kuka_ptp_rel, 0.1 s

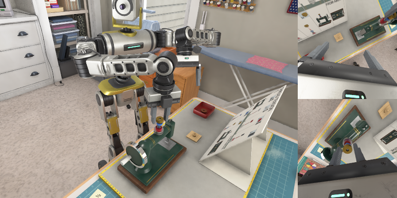R joints 98 21 -82 59 -89 102 -127, 565 -151 1097, 0 0 -100, 25 97 0, 36. L joints 101 33 -79 112 -100 86 57, 461 57 1133, 45 -18 -88, -37 -93 0, 110. Torso joints 447. Base. Camera 967 -491 1519, -68 49 -55, 55 83 6

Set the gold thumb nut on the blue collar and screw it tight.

R: PTP_REL {A1 -0.03, A2 0.04, A3 0.05, A4 0.03, A5 -0.02, A6 0.01, A7 -6.66}
